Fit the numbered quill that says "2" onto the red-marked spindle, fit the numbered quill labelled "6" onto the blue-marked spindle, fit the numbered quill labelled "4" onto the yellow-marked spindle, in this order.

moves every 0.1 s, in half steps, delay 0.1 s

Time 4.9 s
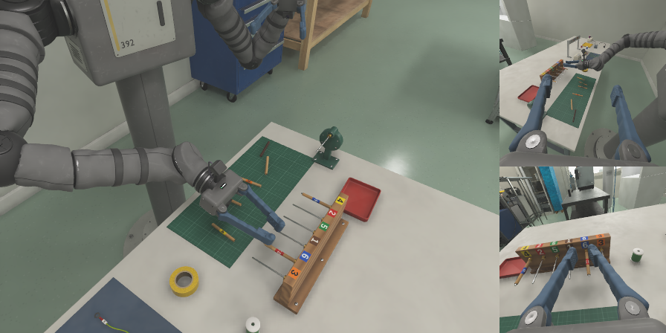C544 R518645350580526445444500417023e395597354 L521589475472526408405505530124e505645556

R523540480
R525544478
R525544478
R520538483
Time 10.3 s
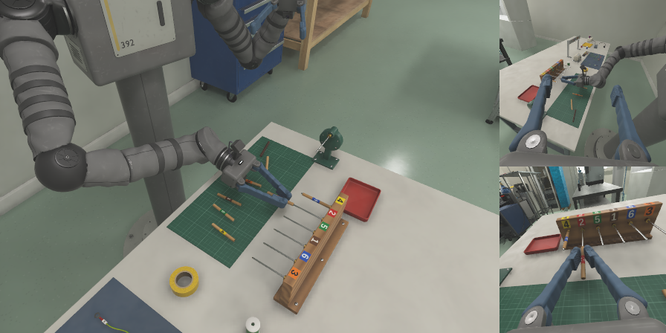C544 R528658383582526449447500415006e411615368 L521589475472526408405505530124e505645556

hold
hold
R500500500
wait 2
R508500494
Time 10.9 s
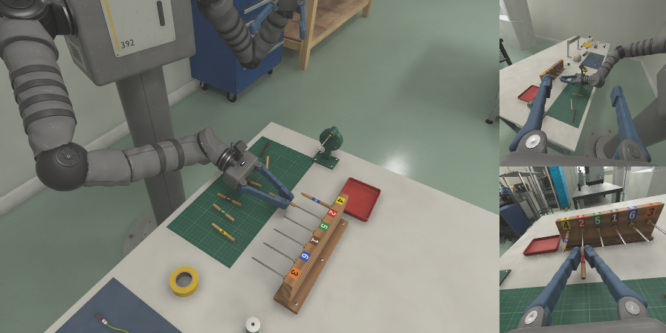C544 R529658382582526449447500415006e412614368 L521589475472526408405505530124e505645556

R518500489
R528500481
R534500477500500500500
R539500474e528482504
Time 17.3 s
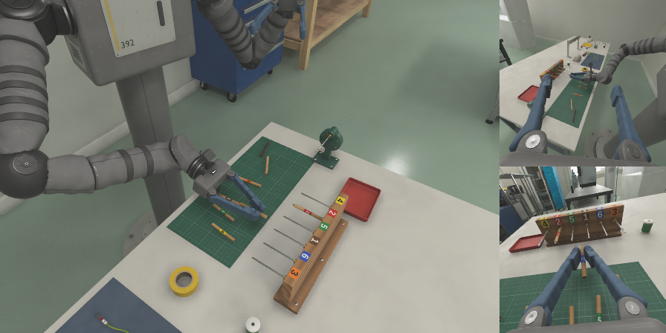C544 R509658371580526446444500417006e394611360 L521589475472526408405505530124e504645556

R484500435
R504500457
R510498480
R507500492
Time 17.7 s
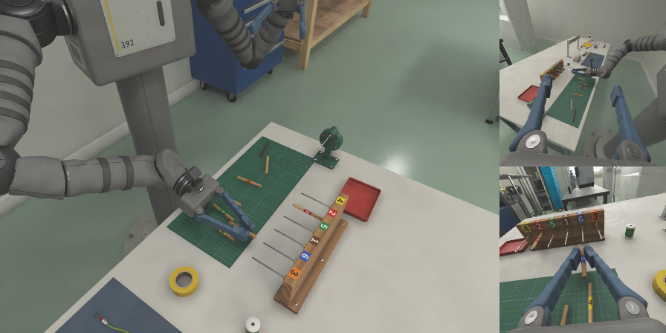C544 R504658358580526446444500417006e387605356 L521589475472526408405505530124e504645556

hold
hold
hold
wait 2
R505500497502502501500
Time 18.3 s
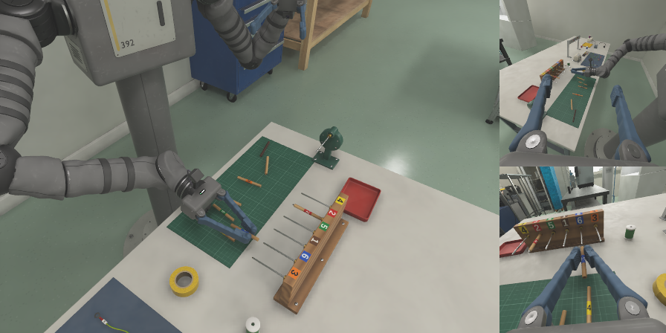C544 R505658357580526446444500417006e387605356 L521589475472526408405505530124e505645556

R512500495
R515500492
R513500491500502500500
R510500493
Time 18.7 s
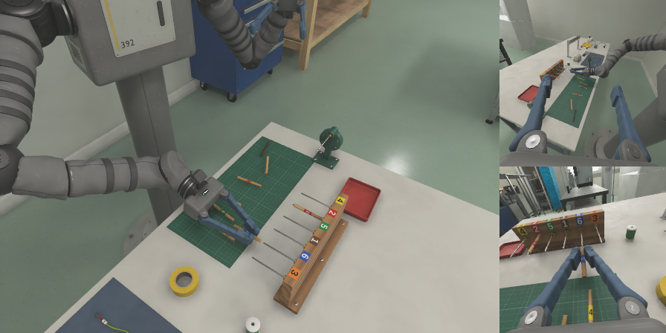C544 R507658356579526445443500418006e389605356 L521589475472526408405505530124e504645556

R510500493
R510500493
R510500493
R508500494
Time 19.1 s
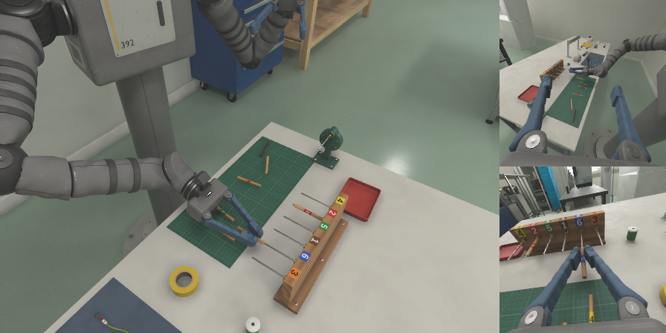C544 R509658355579526445443500418006e390605356 L521589475472526408405505530124e505645556

hold
hold
hold
R508500494
R518500489
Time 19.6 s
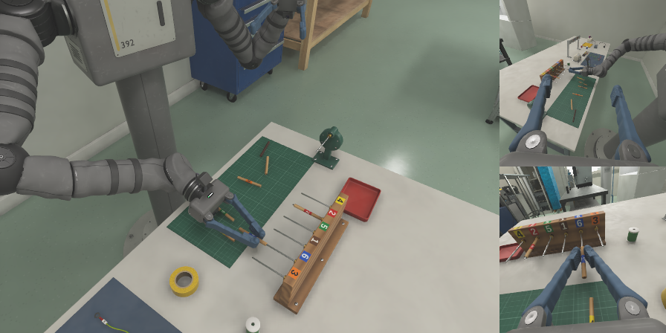C544 R510658354579526445443500418006e391605357 L521589475472526408405505530124e505645556

R528500481
R536500477
R539500474
R539500474e535486502
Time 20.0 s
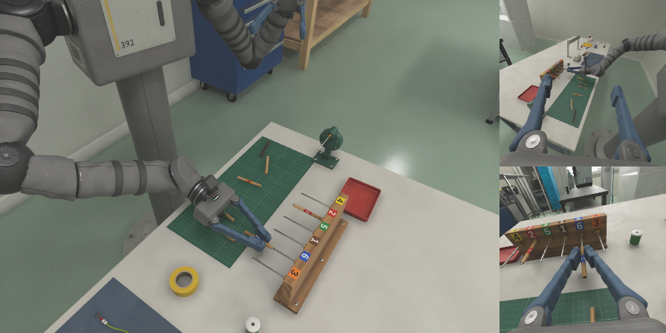C544 R514658351579526445443500418006e394604357 L521589475472526408405505530124e505645556

R539500474e534486504
R539500474
R534500477
R526500483
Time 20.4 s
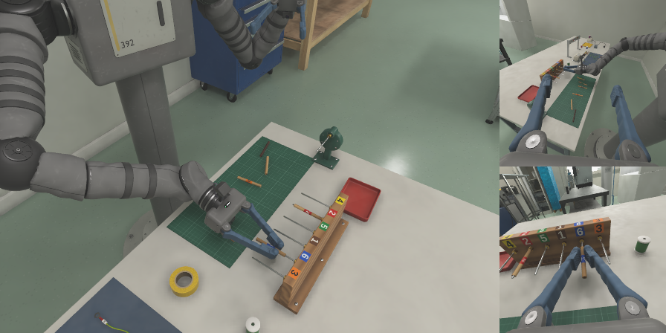C544 R520658347579526445443500418006e399602357 L521589475472526408405505530124e505645556

R520500487
R515500490
hold
hold
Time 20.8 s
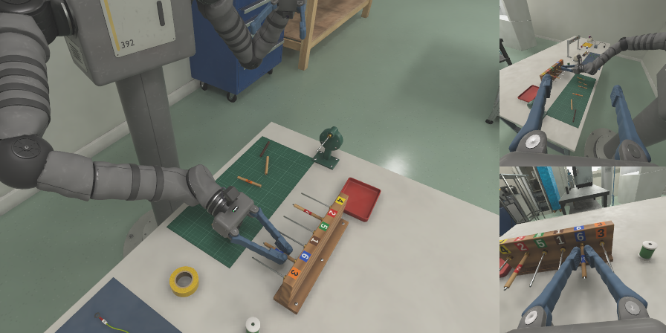C544 R524658344579526445443500418006e402602358 L521589475472526408405505530124e505645556

hold
R502500499500500500517
hold
R502500501
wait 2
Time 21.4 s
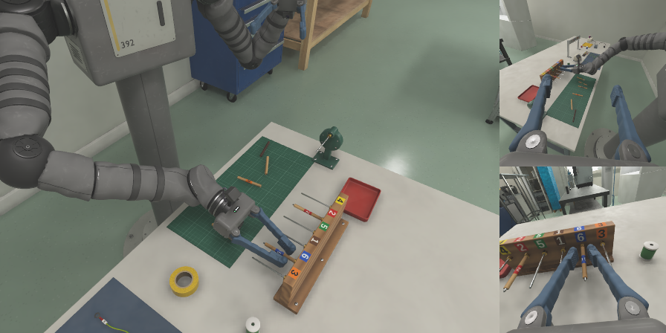C544 R525658344579526445443500418023e403602358 L521589475472526408405505530124e504645556

hold
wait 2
R493492502502502501500
R485480508506506502500
R473462515514512502500
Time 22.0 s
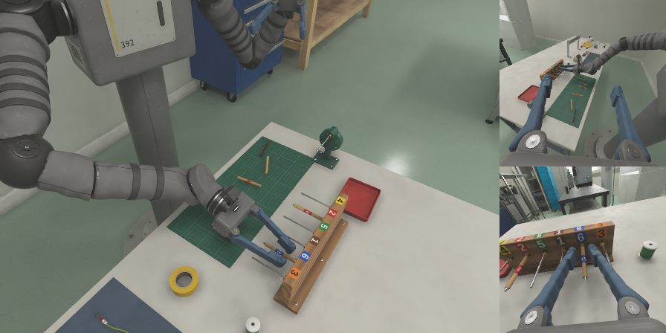C544 R524657345579527444442501419023e402602358 L521589475472526408405505530124e504645556

R462454524522520502507
R457464527532532505500
R455484526540540505513
R457500527546546507500e518518511
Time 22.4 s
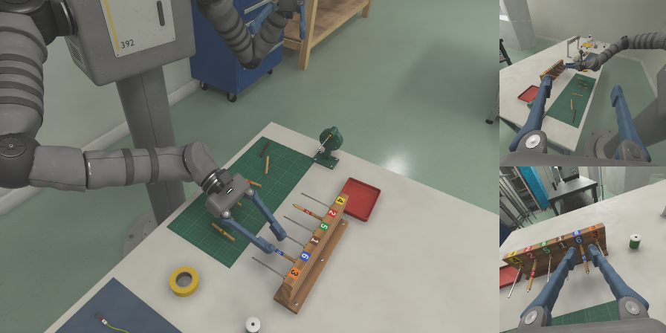C544 R517650348570537439431511428023e399600356 L521589475472526408405505530124e504645556

R457508527548546508519e523520515
R456510529548546508500e525520516
R456512529548548508507
R459514528548548508500
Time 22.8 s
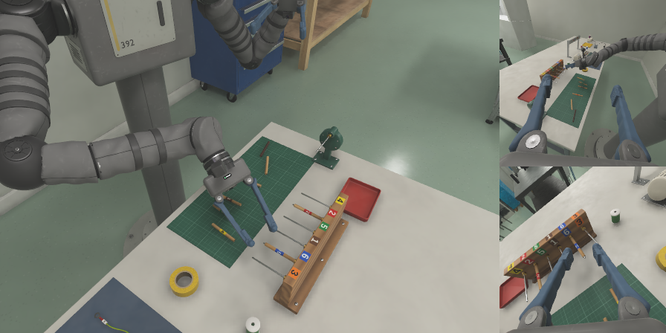C544 R509651353551558436414525455047e402603358 L521589475472526408405505530124e504645556

R459518528548548508507
R461518528548548508500
R461520528548548508508
R462520529548546508500
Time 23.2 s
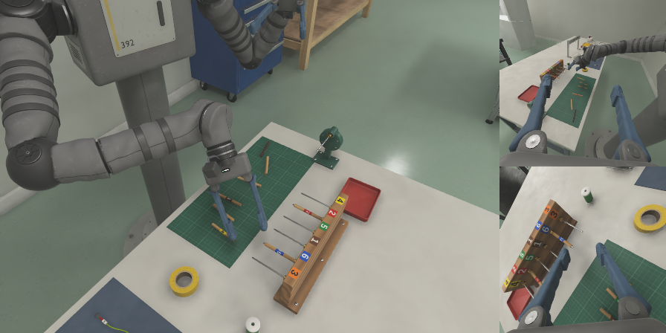C544 R502654358530577444405530490061e405606361 L521589475472526408405505530124e504645556

R462522529548546508508
R462524529548546508500
R463526527548546508508
R465528527548546508500
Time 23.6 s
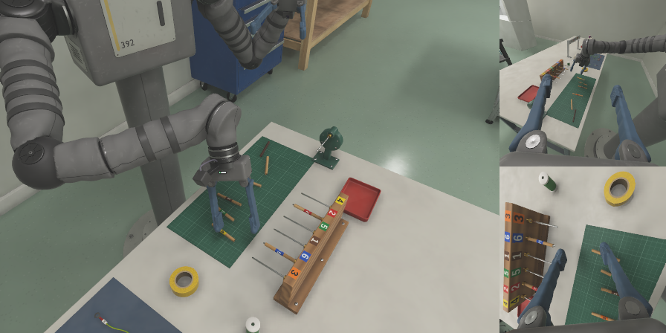C544 R495658363513592463406524525077e407606362 L521589475472526408405505530124e505645556

R466528525546546507507
R469526526544544507500
R472524523540538505503
R480520517530528505500
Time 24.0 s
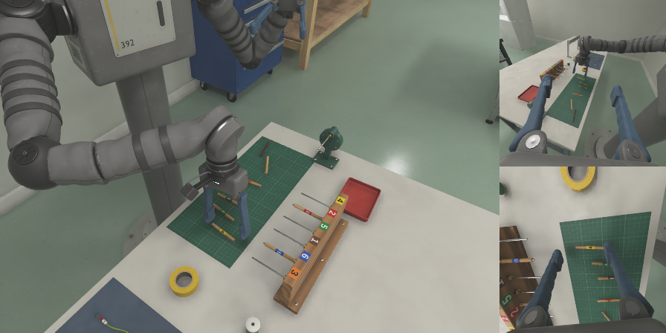C544 R490663368503599488417509555090e406606361 L521589475472526408405505530124e505645556

R486514511520518504500
R494508507510510501500
hold
R498500499502502501500
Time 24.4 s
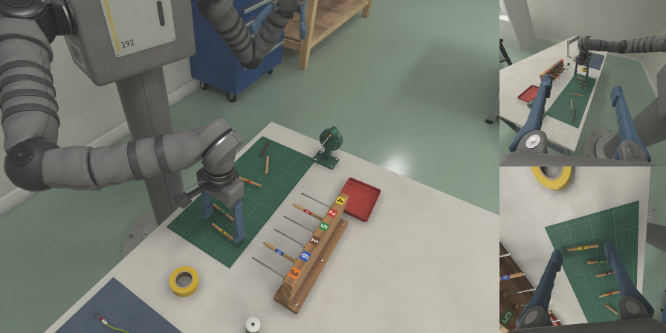C544 R487665370500600500423500564090e404607361 L521589475472526408405505530124e504645556

hold
hold
hold
hold
R499508502
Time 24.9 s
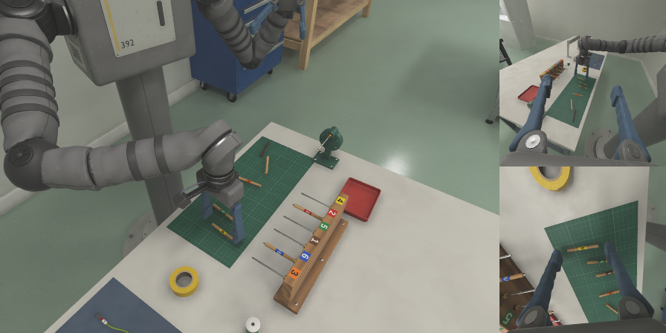C544 R487665369500600500424500565090e404606361 L521589475472526408405505530124e504645556

R499518502
R499528502
R500532500
R500528500
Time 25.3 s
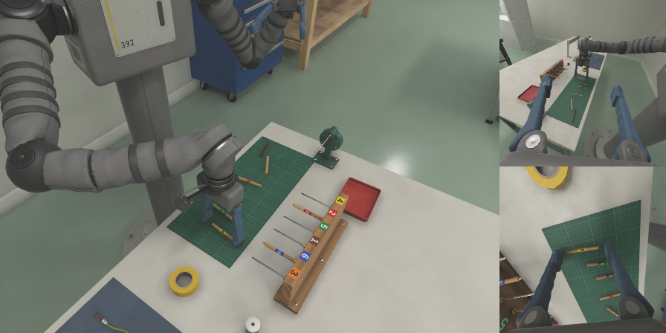C544 R487669370500600500424500565090e404608361 L521589475472526408405505530124e504645556

R500520500
hold
R502504501
hold
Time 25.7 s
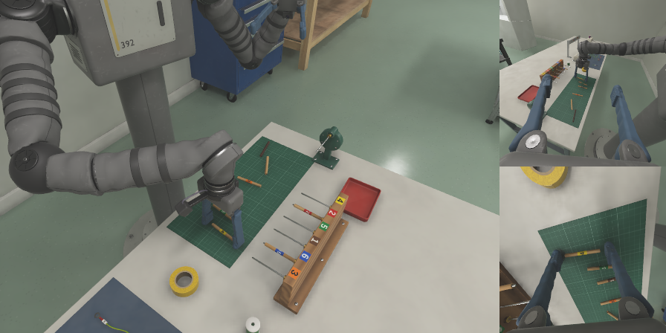C544 R487672370500600500424500565090e404610362 L521589475472526408405505530124e504645556

R500500500500502500473
hold
R500500500500500500500
hold
hold
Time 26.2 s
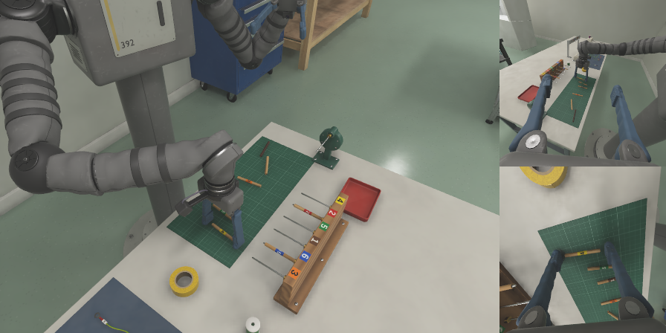C544 R487672370500600500424500565085e404610362 L521589475472526408405505530124e505645556

hold
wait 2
R497492497
R493480494
R485462481
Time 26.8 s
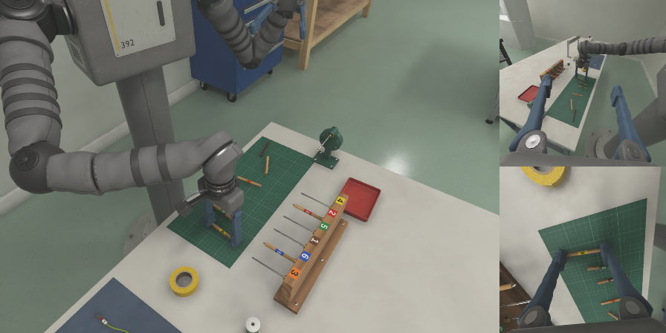C544 R487672370500600500424500565074e404610362 L521589475472526408405505530124e504645556

R472450467499500498500
R454458443497500497500
R438474426497500495500
R428490412495500494500
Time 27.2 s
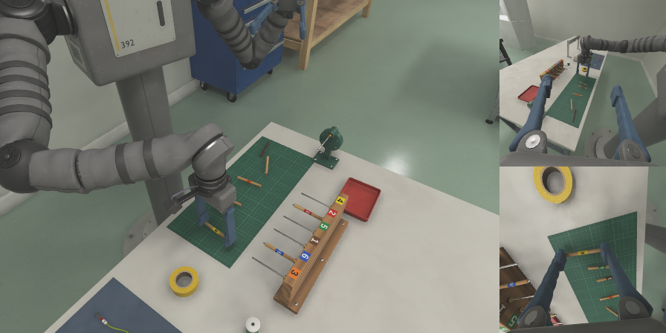C544 R483664364501600499424502565074e399606359 L521589475472526408405505530124e504645556

R424498409495500494500
R428502412495500494500e419504493
R436506421495500494500
R452516442
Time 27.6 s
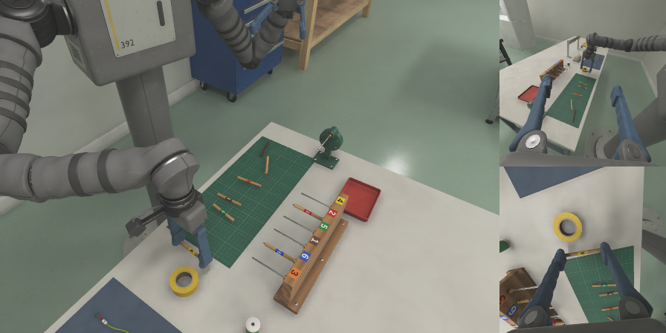C544 R470663349505600497424506564074e383605356 L521589475472526408405505530124e504645556

R472526467496500499500
R489526486
R495520494
R499510498
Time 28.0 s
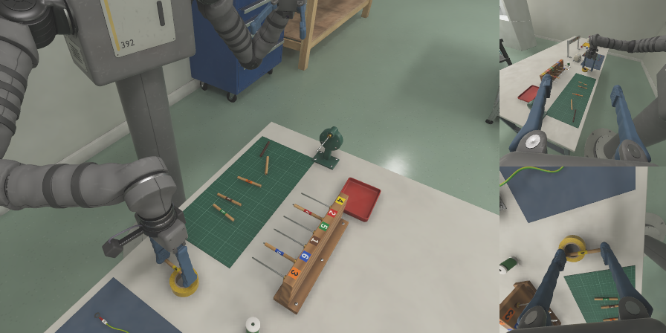C544 R463667341506600495424508564074e377607356 L521589475472526408405505530124e504645556

hold
hold
R500500500
hold
hold
hold
R500500500500500500515
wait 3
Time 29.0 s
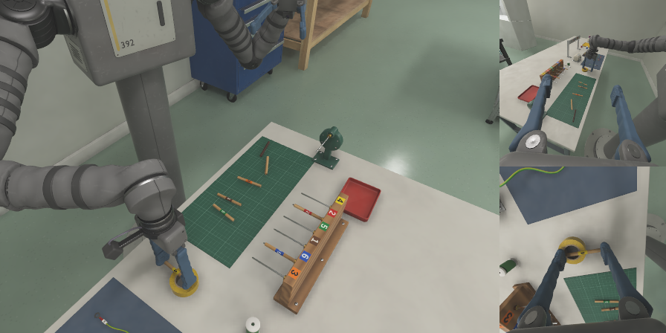C544 R463667341506600494424508564074e377607356 L521589475472526408405505530124e505645556

hold
hold
hold
hold
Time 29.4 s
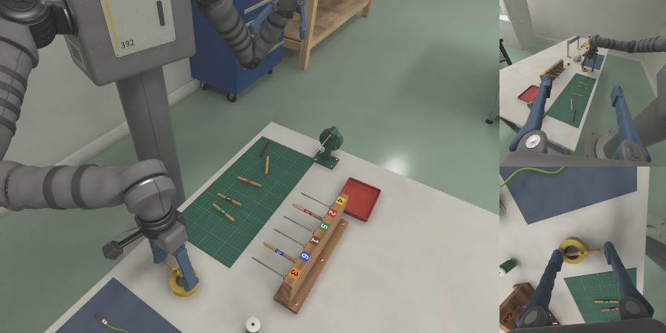C544 R463667341506600494424508564089e377607356 L521589475472526408405505530124e505645556

R500496500496496499500
R500490500490490499497
R500480500482480499500
R499472498473472500487
R496474499465464500500
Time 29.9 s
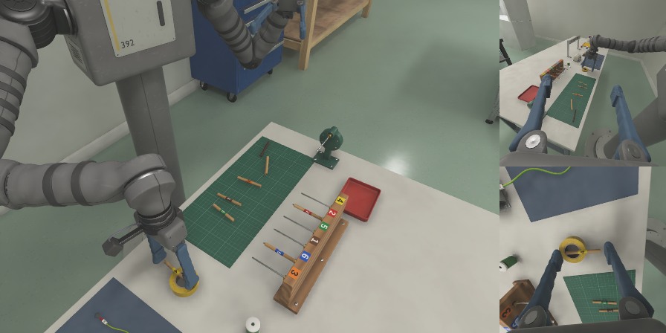C544 R463666341507599489421512560089e375607356 L521589475472526408405505530124e505645556

R493482502458458500477
R493492504456454500500
R493496504456452500491
R493496504456452500500
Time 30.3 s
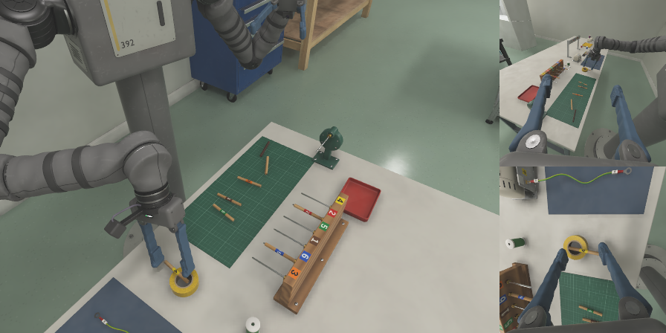C544 R462662341513594469409524534066e371607357 L521589475472526408405505530124e504645556

R492498506454452499492
R492496506454454499500
R494498507454454499492
R492496506455454497500
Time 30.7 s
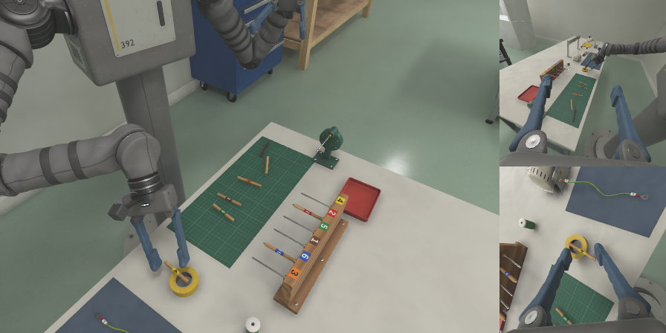C544 R461662342525583450404528499049e363610359 L521589475472526408405505530124e504645556

R494498507455452497493
R493498508456452500500
R493498508456452500495
R493496508454452499500
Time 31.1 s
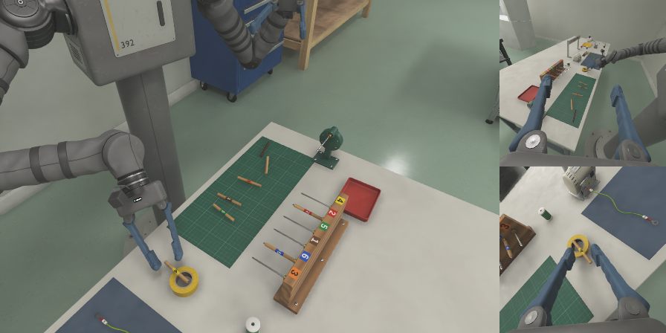C544 R460661343542567438410523464034e352610361 L521589475472526408405505530124e504645556

R493498510455452497495
R495498511459456498500
R495500511463460498500
R496500507471470498500
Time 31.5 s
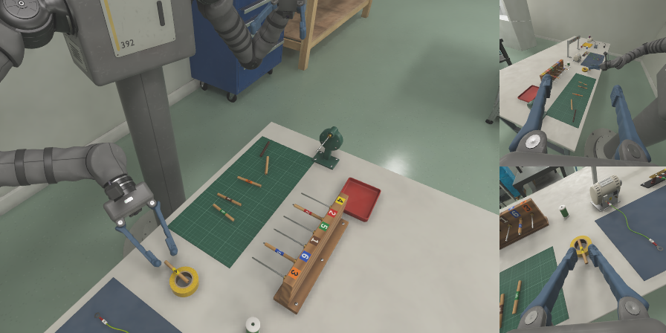C544 R459661344560550437424510435024e342606364 L521589475472526408405505530124e504645556

R497500503482480499500
R499500502490488499500
hold
hold
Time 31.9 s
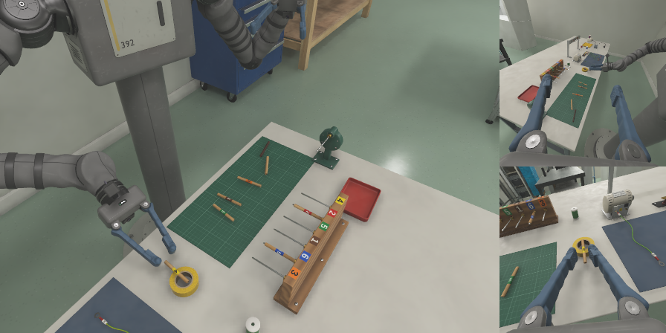C544 R458661345569541440435500424024e337604365 L521589475472526408405505530124e504645556

hold
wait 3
R503506497
R506514493
R512524489
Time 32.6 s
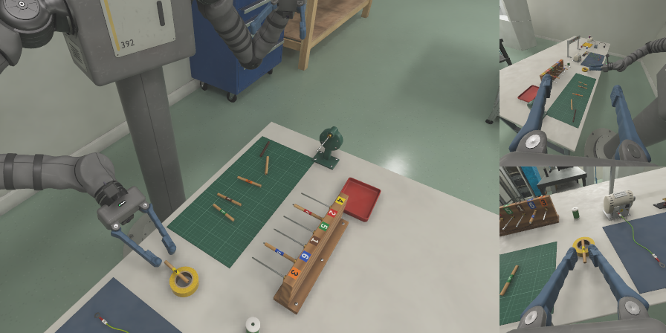C544 R458661345570540441435500424024e337604365 L521589475472526408405505530124e505645556

R515532486
R516530488
R512524489
R506514493
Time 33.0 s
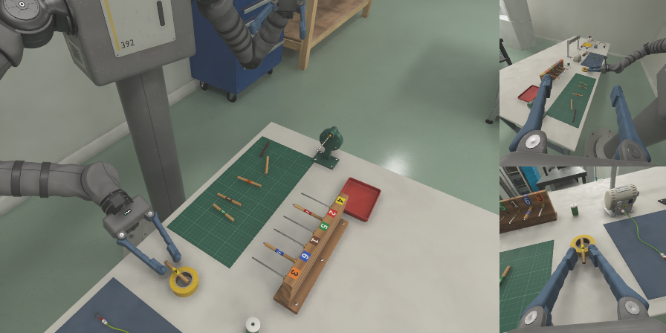C544 R461667343570540441435500424024e340607365 L521589475472526408405505530124e504645556

hold
hold
R500500500500500500476
hold
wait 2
